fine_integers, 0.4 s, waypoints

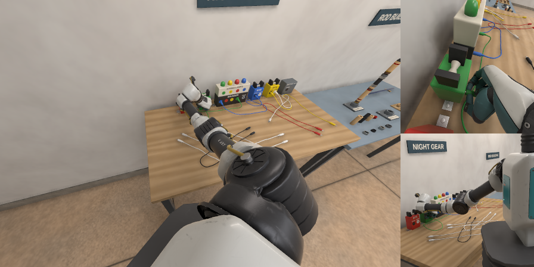R 491 -660 33, 38 -19 -90, -66 -74 -12, 0, tips 11 37 104, 19 56 108, 7 45 63, -10 43 56, -22 42 51. Base. Head -51 49. Camera 44 -62 627, 40 -52 -76, -78 -62 1
49072,-65975,3348,28197,-11098,6784,0,1117,3707,10425,1860,5613,10754,674,4494,6313,-1036,4319,5580,-2243,4178,5079,0,0,0,-8975,8487

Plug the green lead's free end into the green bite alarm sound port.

49936,-66341,3591,28233,-10997,6902,0,1991,5781,9056,2368,3448,9245,674,4496,6259,-1034,4348,5641,-2129,4135,5109,-8,7,-5,-8973,8488
